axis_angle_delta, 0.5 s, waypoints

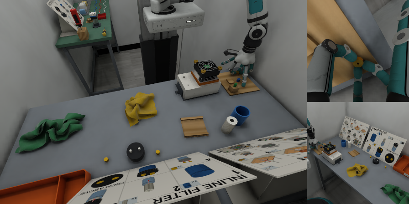R 411 366 10, 0 0 -100, -2 100 0, 17, tips 0 -17 132, 105 -34 136, 10 14 132, -10 13 132, -106 -34 135. Base. Camera 979 -234 578, -64 9 -76, 20 98 -6

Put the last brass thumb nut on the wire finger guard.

position: 0.1 -0.2 3.7; rotation: -0.02 0.00 -1.00 3.5; gripper: 1.5; thumb: 0.0 0.1 -0.1; index: 0.2 -0.1 -0.1; middle: -0.1 -0.2 -0.1; ring: 0.1 -0.1 -0.1; little: 0.4 0.1 0.3
base: 0.0 0.0 0.0
